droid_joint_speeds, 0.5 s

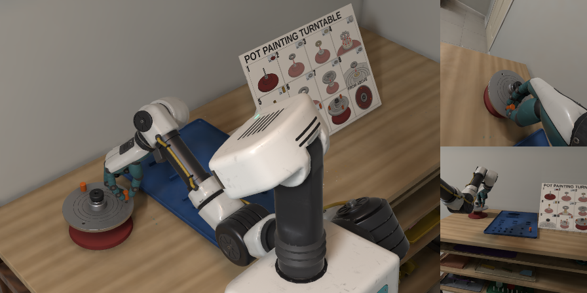R joints 56 3 73 31 -95 -42, 657 -173 843, 0 0 -100, 64 77 0, 6, tips 15 34 124, 24 55 125, 7 55 125, -10 43 56, -22 42 51. Torso joints 245. Base. Camera -356 542 1930, 56 -56 -62, -71 -71 0

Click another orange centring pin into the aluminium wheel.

[-0.02, 0.00, -0.03, 0.00, 0.04, -0.02, 1.00, 0.000, 0.003, 0.000, 0.000, 0.000, 0.000, 0.000, 0.000, 0.000, 0.000, 0.000, 0.000, 0.000, 0.000, 0.000, 0.000, 0.000, 0.000, 0.000]
